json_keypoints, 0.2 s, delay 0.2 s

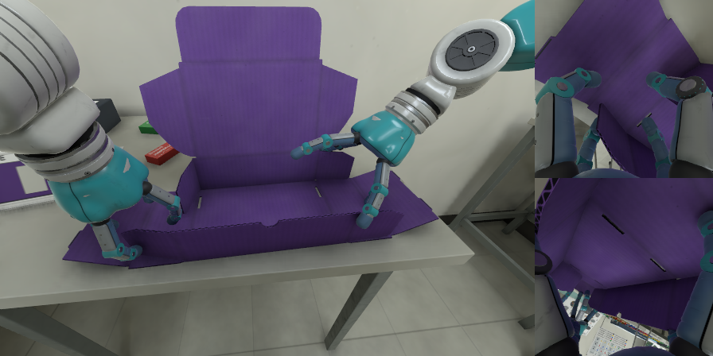R 408 -144 58, -3 60 -80, -100 1 4, 126, tips 0 -92 110, 87 0 113, 0 89 112, -89 0 113. L 370 150 45, 23 1 -97, 97 3 23, 66, tips 0 39 123, 40 0 123, 0 -40 124, -39 0 123. Base. Head -6 38. Camera 161 -8 272, 78 -8 -62, -10 -99 0
{"right": {"points": [411.5, -215.3, 154.1, 481.1, -144.2, 54.9, 335.2, -143.1, 60.8], "thumb": [0.0, -91.7, 110.3], "index": [87.2, 0.0, 113.2], "middle": [0.0, 88.8, 112.3], "ring": [-88.6, 0.0, 112.6]}, "left": {"points": [342.2, 148.8, 161.9, 412.0, 150.9, 55.3, 328.5, 148.5, 35.1], "thumb": [0.0, 39.4, 123.2], "index": [39.8, 0.0, 123.1], "middle": [0.0, -39.9, 123.8], "ring": [-39.5, 0.0, 123.0]}, "base": [0.0, 0.0, 0.000], "head": [-0.103, 0.663]}

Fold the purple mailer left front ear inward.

{"right": {"points": [411.7, -217.4, 146.4, 480.6, -143.8, 48.6, 334.6, -143.7, 54.9], "thumb": [0.0, -90.0, 111.7], "index": [89.2, 0.0, 112.5], "middle": [0.0, 88.5, 112.4], "ring": [-88.6, 0.0, 112.5]}, "left": {"points": [362.3, 135.9, 163.9, 436.3, 138.6, 60.6, 355.9, 136.4, 37.0], "thumb": [0.0, 39.8, 122.7], "index": [40.2, 0.0, 123.1], "middle": [0.0, -37.8, 122.7], "ring": [-39.5, 0.0, 122.8]}}
